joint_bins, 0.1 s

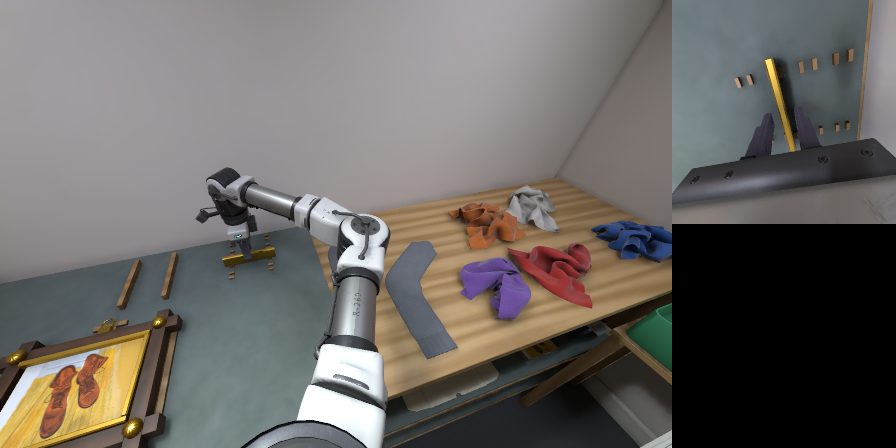R joints 34 89 -87 82 -91 93 -42, 824 70 897, -1 -1 -100, 100 0 -1, 30. Torso joints 625. Base. Camera 252 -25 1427, 74 -23 -64, -30 -96 0

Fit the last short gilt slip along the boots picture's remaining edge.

128 128 128 128 128 128 128 0 128 128 128 128
